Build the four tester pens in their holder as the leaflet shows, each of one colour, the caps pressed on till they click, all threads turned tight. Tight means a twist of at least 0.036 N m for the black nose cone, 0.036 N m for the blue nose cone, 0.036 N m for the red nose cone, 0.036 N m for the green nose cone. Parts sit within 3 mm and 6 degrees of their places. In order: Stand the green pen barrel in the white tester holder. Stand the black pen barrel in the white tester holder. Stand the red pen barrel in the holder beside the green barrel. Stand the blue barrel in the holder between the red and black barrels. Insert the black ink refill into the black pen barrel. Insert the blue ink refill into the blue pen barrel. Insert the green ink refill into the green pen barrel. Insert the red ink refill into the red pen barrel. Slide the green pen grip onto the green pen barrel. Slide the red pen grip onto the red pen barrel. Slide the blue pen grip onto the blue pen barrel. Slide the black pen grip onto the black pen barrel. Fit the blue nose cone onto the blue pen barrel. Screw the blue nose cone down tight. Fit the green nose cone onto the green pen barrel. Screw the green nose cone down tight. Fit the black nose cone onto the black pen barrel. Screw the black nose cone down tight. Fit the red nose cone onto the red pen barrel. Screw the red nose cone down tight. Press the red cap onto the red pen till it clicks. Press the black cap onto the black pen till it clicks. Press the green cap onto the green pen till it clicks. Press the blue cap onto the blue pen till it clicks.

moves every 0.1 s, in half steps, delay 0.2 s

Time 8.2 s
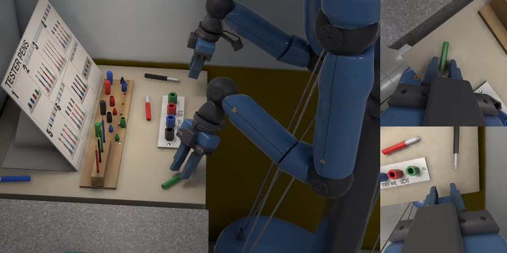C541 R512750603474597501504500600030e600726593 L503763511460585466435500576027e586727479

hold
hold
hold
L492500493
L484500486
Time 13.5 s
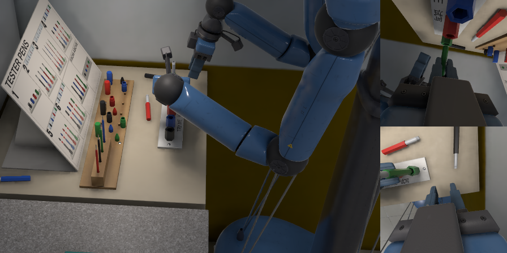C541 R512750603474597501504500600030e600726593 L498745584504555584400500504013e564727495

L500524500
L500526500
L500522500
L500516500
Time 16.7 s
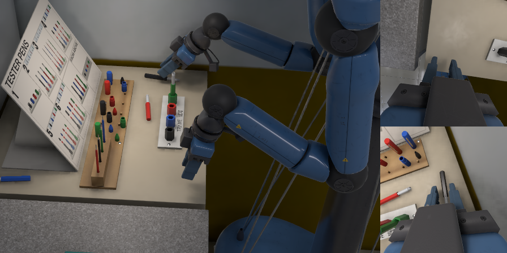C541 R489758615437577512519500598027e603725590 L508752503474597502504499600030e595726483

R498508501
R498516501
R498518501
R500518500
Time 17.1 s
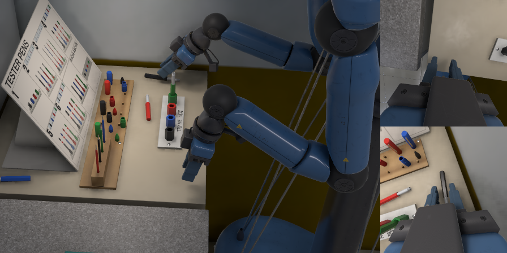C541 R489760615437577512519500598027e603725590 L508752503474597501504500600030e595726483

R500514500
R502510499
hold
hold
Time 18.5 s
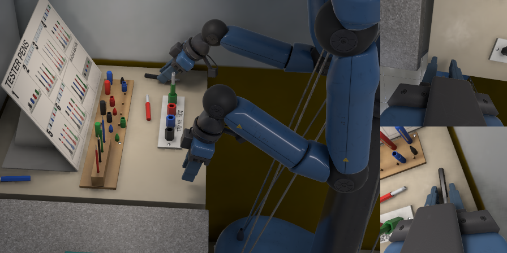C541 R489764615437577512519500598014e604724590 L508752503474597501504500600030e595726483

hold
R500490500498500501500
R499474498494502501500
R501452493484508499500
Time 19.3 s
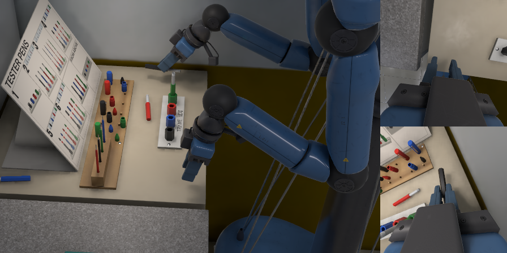C541 R490749611439579502530521593013e599725591 L508752503474597501504500600030e595726483

R510436408440528483500
R510442403441526480500
R508444404442526477500
R508444404443526470500
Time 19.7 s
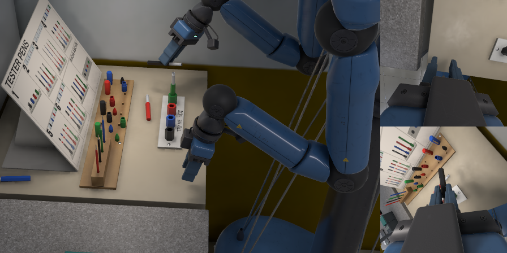C541 R492734591446582479552552568013e591727594 L508752503474597501504500600030e595726483

R510444403446524467500
R509442402446522464500
R511442401448522459500
R510460399453520454500
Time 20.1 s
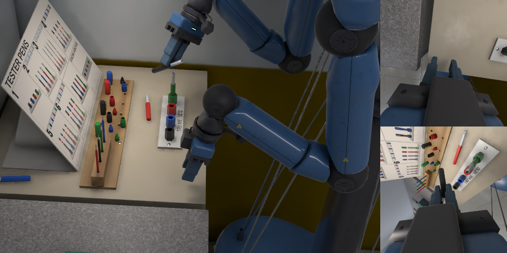C541 R494721570459579454576557532013e577728596 L508752503474597501504500600030e595726483

R512492398456516452500
R509534420460514451500
R506580459466512450500
R505600487473510455500
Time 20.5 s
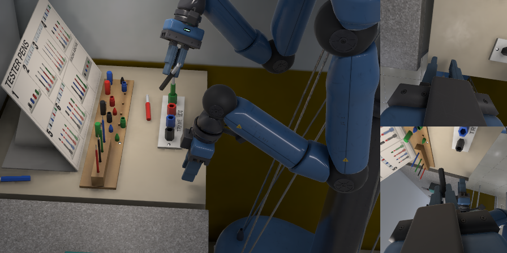C541 R496720549480572434595532505013e570727595 L508752503474597501504500600030e595726483

R502590499482508464500
R501566502490506476500
R502542499495502485500
R502524499496500493500
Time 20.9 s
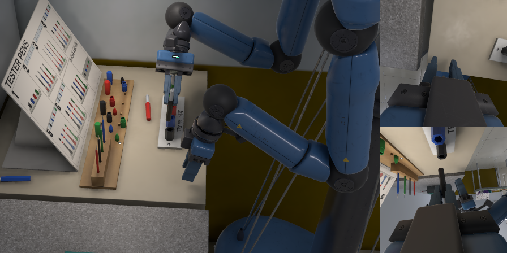C541 R497739548495565424600504497013e575728595 L508752503474597501504500600030e595726483

hold
hold
hold
R500504500
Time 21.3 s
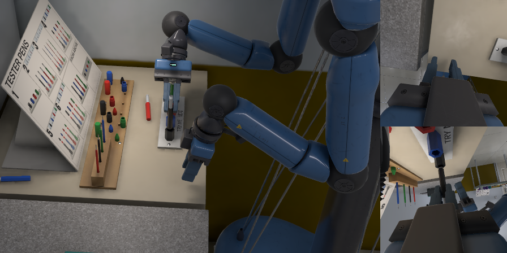C541 R497742548497564423600501497013e575728595 L508752503474597501504500600030e595726483

R498508501
R501512502
R501516502
R500522500
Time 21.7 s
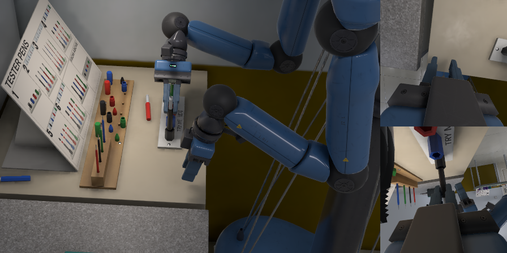C541 R497743548497564423600501497013e575728595 L508752503474597501504500600030e595726483

R500528500
R500526500
R500520500
R500514500
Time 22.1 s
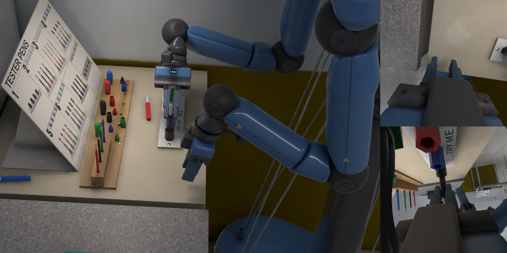C541 R497749548497564423600501497013e577728596 L508752503474597501504500600030e595726483

R500508500
hold
hold
hold
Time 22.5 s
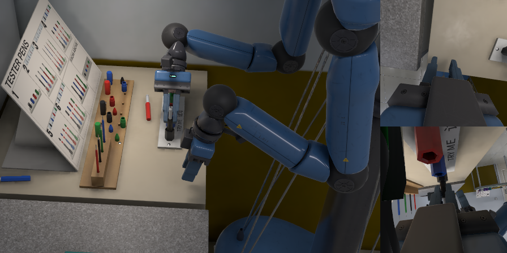C541 R497751548497564423600501497013e577728596 L508752503474597501504500600030e595726483

R500500500500500500515
hold
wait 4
R500488500
R500466500
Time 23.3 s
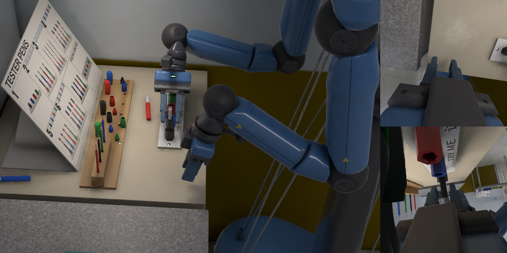C541 R497751548497564423600501497028e577728596 L508752503474597501504500600030e595726483

R500446500
R500434500
R498442505502500499500
R495464512504500500500
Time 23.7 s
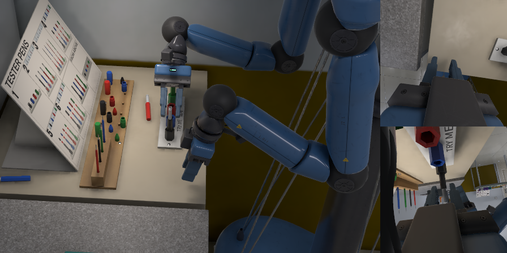C541 R497744548497564423600501497028e576728596 L508752503474597501504500600030e595726483

R486490527507498501500
R477512545512496501500
R468532561517496503500
R461548570521494503500
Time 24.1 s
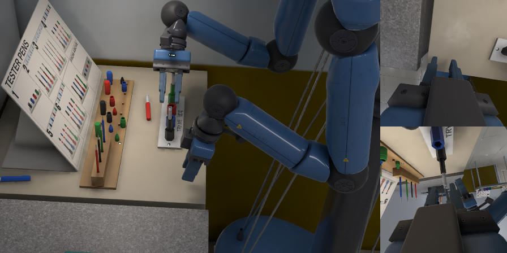C541 R494736553497567426600502498028e569727596 L508752503474597501504500600030e595726483

R461556575525492501500
R461556575524490499500
R466552566520492499500
R474546551514494497500
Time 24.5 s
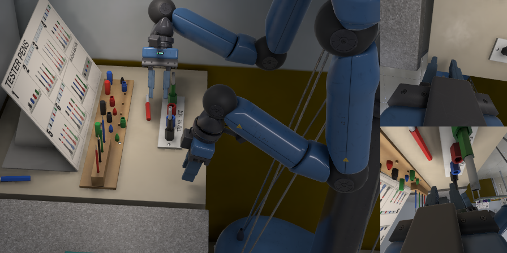C541 R486747568500578438600503503028e560726598 L508752503474597501504500600030e595726483

R484538535512494496500
R492528520508496498500
R497518508504498500500
R501508502503500501500
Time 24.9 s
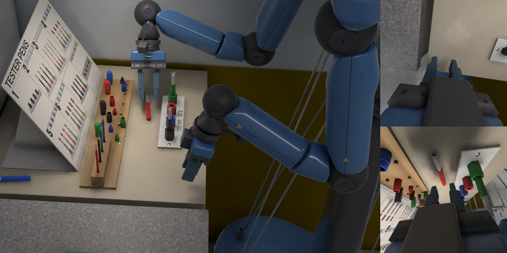C541 R481757579505584446600500509028e555724599 L508752503474597501504500600030e595726483

hold
hold
hold
R497508499
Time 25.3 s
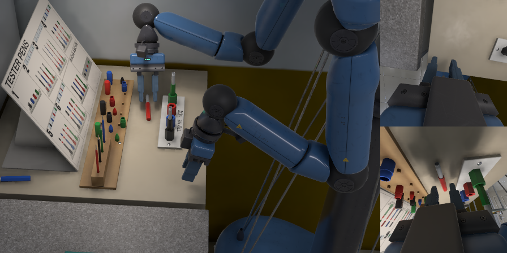C541 R481759579505585447600500509028e556724599 L508752503474597501504500600030e595726483

R497516499
R500518500
R503518501
R500516500
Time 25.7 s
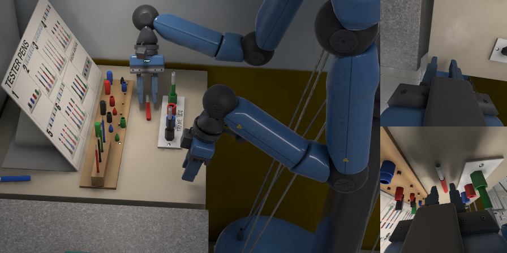C541 R480761579505585447600500509028e556724599 L508752503474597501504500600030e595726483

R500510500
hold
hold
hold
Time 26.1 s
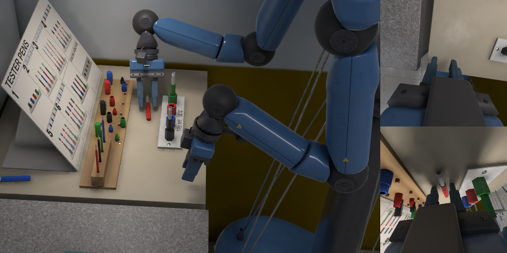C541 R481764579505585447600500509028e556725599 L508752503474597501504500600030e595726483

R500500500500500500472
hold
hold
hold
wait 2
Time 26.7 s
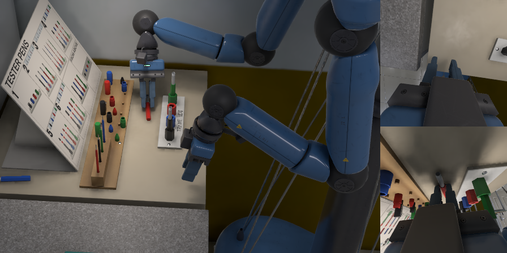C541 R481764579505585447600500509013e556725599 L508752503474597501504500600030e595726483

R500494500501498502500
R500482500502496504500
R500474500505490511500
R500470500510482520500
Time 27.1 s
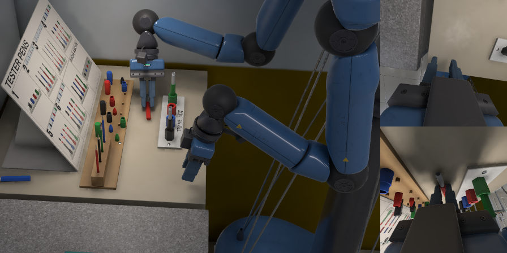C541 R481762579504585448599501511013e556725599 L508752503474597501504500600030e595726483

R500464500516472528500
R499460503520466537500
R498458501522462540500
R500458500523460542500
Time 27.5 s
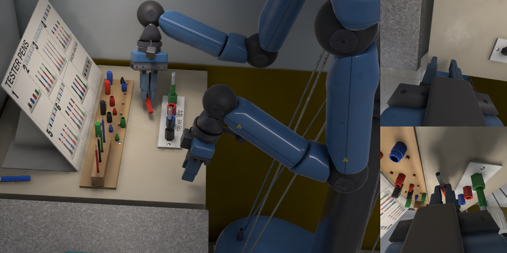C541 R480754579494591458593520531013e559725597 L508752503474597501504500600030e595726483

R502458499523458542500
R506460499523458542500
R508462498523460542500
R512464496523460542500
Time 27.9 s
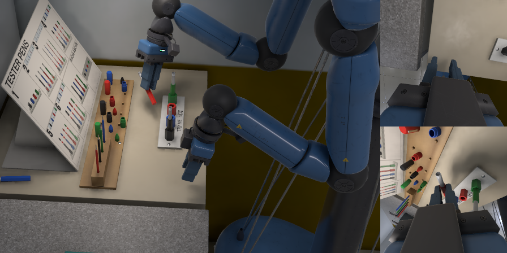C541 R481745579475592470568538563013e567727596 L508752503474597501504500600030e595726483

R516468492523460542500
R522472491522460545500
R528476488522458545500
R531482487523458542500
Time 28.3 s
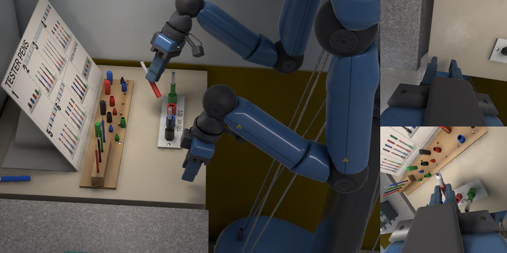C541 R484738578454585475530541586013e581728596 L508752503475597501504500600030e595726483

R533490486523460542500
R536496487521460543500
R536502487521460543500
R533512486522462540500
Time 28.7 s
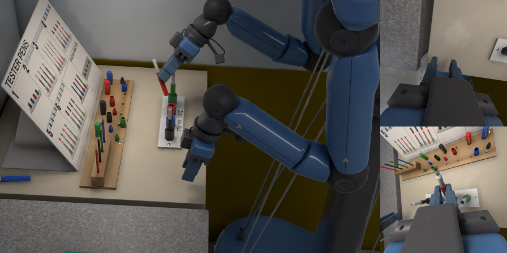C541 R492735575436571471488528595013e603725597 L508752503474597501504500600030e595726483

R526520489520466535500
R515526495514472529500
R507524496511480522500
R502518499508488516500
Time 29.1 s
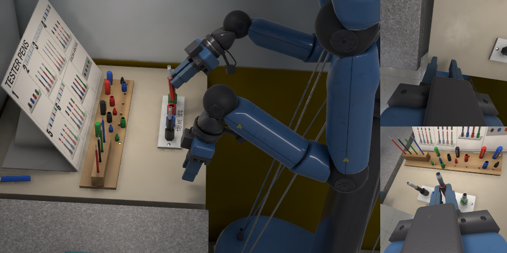C541 R498739573427557463459507591013e619719597 L508752503474597501504500600030e595726483

R500510500504492509500
hold
hold
R500504500
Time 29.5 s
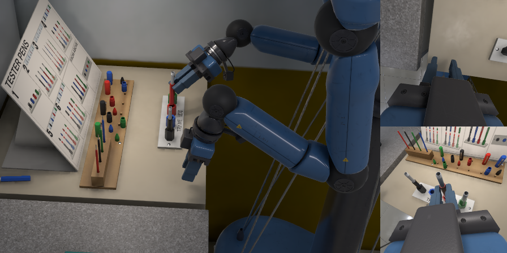C541 R498742573425553460453500588013e622718595 L508752503474597501504500600030e595726483

R501508497
R501512497
R500516500
R500522500
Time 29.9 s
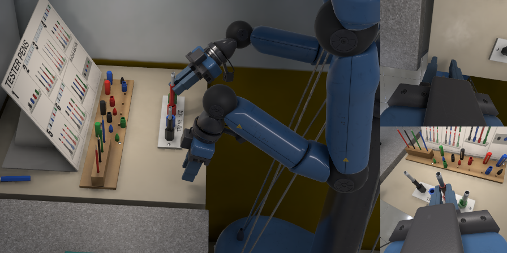C541 R498744572425553460453500588013e622718596 L508752503474597501504500600030e595726483

R500528500
R500526500
R500520500
R500512500
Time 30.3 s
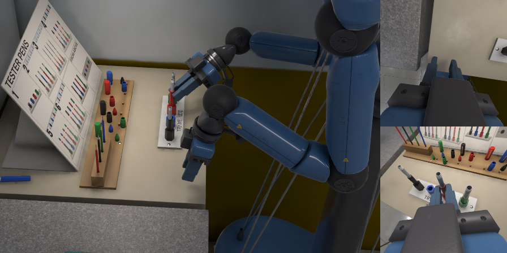C541 R498749572425553460453500588013e622718595 L508752503474597501504500600030e595726483

R500508500
hold
hold
R500500500500500500517 L486494498501500502492
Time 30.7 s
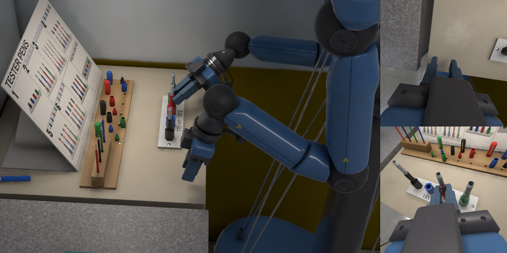C541 R498751572425553460453500588013e622718595 L508752503474597501504500600030e595726483

R500498500 L469488495
R500486500 L446490491503500501500
R500470500 L424496491508502503500
R500460500 L405502489513502505500
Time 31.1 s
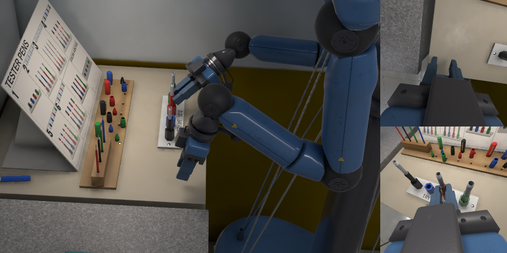C541 R498751572425553460453500588013e622718595 L504751502474596502504499600030e592726484

R500456500 L395504485517502507500
R500450500 L390504485521504512500
R500448500502500499500 L388504486525506514500
R503448505503502492500 L388502486523504515500
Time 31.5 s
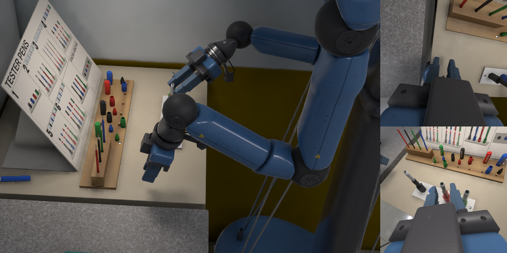C541 R498740572425553460453500588030e621718595 L479752499469594516506486599022e571728488

R505456515506504481500 L387502484521502514500
R517488543508512467500 L389504483515500513500
R527522567512520456500 L388504486507498510500
R530542570513524454500 L389504492501496506500
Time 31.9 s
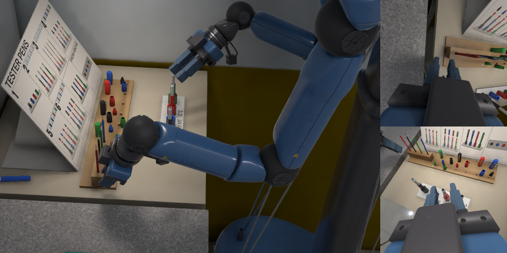C541 R500732577432565466457503590030e615721594 L454752495460587530511471595022e553725485

R528552566513528454500 L391504500496494504500
R527556565514534455500 L390506512490492503500
R527554560513536458500 L393510524487492502500
R526546552511534463500 L396512534486492503500
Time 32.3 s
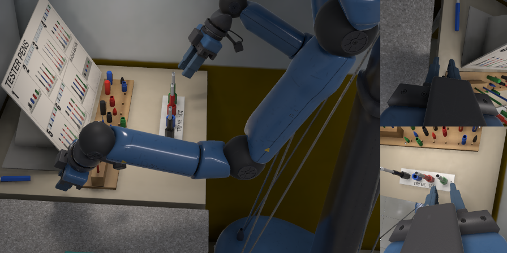C541 R507742592454587486479505598030e606724593 L429754495457586527508474596022e532717485

R521538543509528473500 L401514538487490502500
R513528531507518483500 L417512539493492504500
R510518520504512489500 L436508534496494504500
R507508510502506495500 L456506524
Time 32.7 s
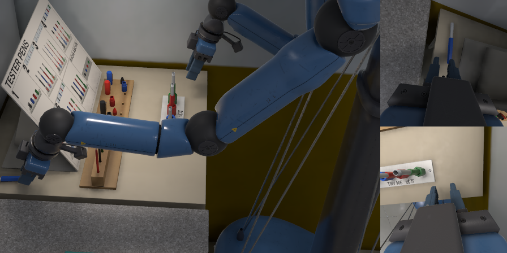C541 R511751602471596499501501600030e601725593 L407757502455587517502481598022e513703490

L475502517
L491502509
hold
hold
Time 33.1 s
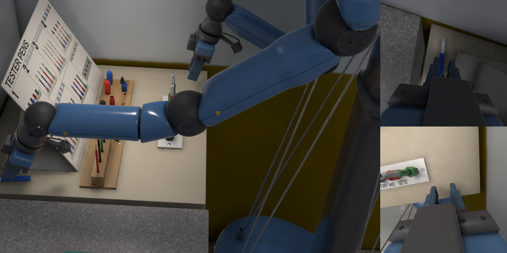C541 R512752603474596501504500600030e601725593 L400758506454587516500483598022e506695492

hold
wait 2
L500508500
L500516500
L500518500
